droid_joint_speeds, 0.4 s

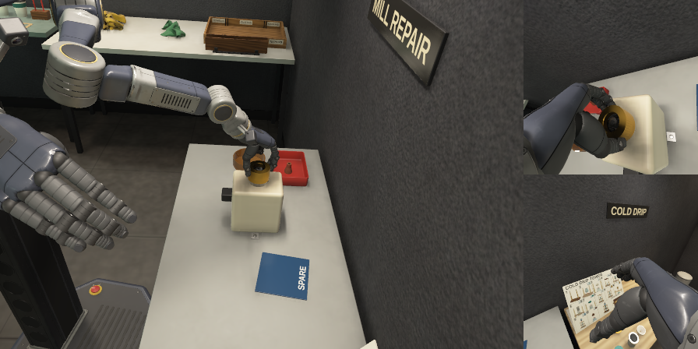R joints 84 61 -41 132 53 -92 65, 426 -358 502, 57 25 -78, 69 -67 28, 96, tips 15 -12 123, 21 106 124, 4 106 125, -13 107 122, -28 104 102. L joints -59 82 111 88 -91 -33 14, 542 168 194, -1 0 -100, -77 -64 0, 51, tips 16 -13 124, 25 -79 125, 6 -79 125, -10 -42 56, -22 -41 51. Torso joints 702. Base. Camera 632 -660 800, -8 80 -60, 99 15 7

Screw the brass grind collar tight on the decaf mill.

[0.00, 0.01, 0.01, 0.00, 0.01, -0.01, 0.01, 0.00, 0.000, 0.000, 0.000, 0.000, 0.000, 0.000, 0.000, 0.000, 0.000, 0.000, 0.000, 0.000, 0.000, 0.000, 0.000, 0.14, 0.00, 0.04, 0.24, 1.51, -0.24, -2.28, 0.62, 0.000, 0.000, 0.000, 0.000, 0.000, 0.000, 0.000, 0.000, 0.000, 0.000, 0.000, 0.000, 0.000, 0.000, 0.000, -0.003, 0.000, 0.000, 0.000]
